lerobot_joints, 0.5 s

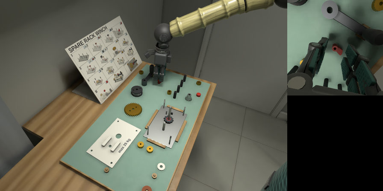R joints 127 32 39 95 -58 -63 11, 800 -222 73, 0 0 -100, 48 -88 0, 40. Torso joints 524. Camera 308 439 701, 49 -54 -69, -73 -69 2
{"j1.pos": 127.4, "j2.pos": 32.3, "j3.pos": 39.2, "j4.pos": 94.7, "j5.pos": -57.7, "j6.pos": -63.3, "j7.pos": 11.4, "grip.pos": 36, "t1.pos": 523.6}

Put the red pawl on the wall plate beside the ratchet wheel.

{"j1.pos": 126.2, "j2.pos": 32.1, "j3.pos": 39.0, "j4.pos": 94.9, "j5.pos": -58.5, "j6.pos": -62.0, "j7.pos": 9.2, "grip.pos": 22, "t1.pos": 523.6}
